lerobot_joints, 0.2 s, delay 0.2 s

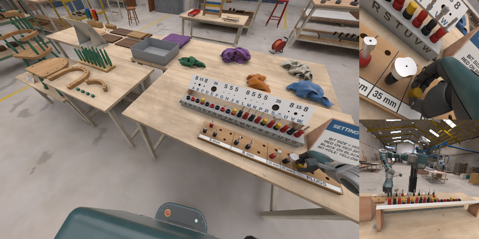R joints 78 97 -109 108 48 -30 50, 417 -478 38, 0 -1 -100, 97 -22 1, 14, tips 15 30 124, 23 60 125, 6 59 126, -10 40 65, -21 39 59. Torso joints 739. Base. Camera 124 10 613, 60 14 -79, 22 -98 0
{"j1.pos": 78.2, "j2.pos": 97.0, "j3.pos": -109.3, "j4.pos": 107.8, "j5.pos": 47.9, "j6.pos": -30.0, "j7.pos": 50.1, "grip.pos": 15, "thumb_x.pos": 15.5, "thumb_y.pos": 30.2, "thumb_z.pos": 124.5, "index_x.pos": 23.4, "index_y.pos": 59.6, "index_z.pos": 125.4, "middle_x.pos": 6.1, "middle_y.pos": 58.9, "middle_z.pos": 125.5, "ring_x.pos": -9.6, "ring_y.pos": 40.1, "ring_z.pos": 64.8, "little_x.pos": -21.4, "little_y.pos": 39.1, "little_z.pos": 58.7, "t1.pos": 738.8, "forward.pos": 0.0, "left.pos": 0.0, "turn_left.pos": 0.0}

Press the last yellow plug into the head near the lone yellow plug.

{"j1.pos": 78.2, "j2.pos": 97.1, "j3.pos": -108.9, "j4.pos": 107.9, "j5.pos": 48.4, "j6.pos": -30.3, "j7.pos": 49.6, "grip.pos": 1, "thumb_x.pos": 16.1, "thumb_y.pos": 45.8, "thumb_z.pos": 119.6, "index_x.pos": 22.5, "index_y.pos": 52.6, "index_z.pos": 122.4, "middle_x.pos": 5.9, "middle_y.pos": 50.0, "middle_z.pos": 121.6, "ring_x.pos": -9.6, "ring_y.pos": 40.0, "ring_z.pos": 60.5, "little_x.pos": -20.0, "little_y.pos": 39.1, "little_z.pos": 54.4, "t1.pos": 738.8, "forward.pos": 0.1, "left.pos": 0.0, "turn_left.pos": 0.0}
